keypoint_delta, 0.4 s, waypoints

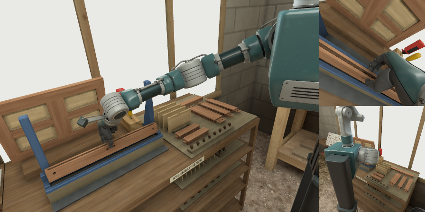R -237 435 603, -2 100 0, -59 -1 81, 19, tips 15 29 124, 24 63 126, 6 63 125, -10 43 56, -22 41 51. Base. Camera 567, -3 43 90, 100 8 0

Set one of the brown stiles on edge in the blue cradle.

R497511504494500513512501489t502517495i499491497m500492497r500499500l501500500
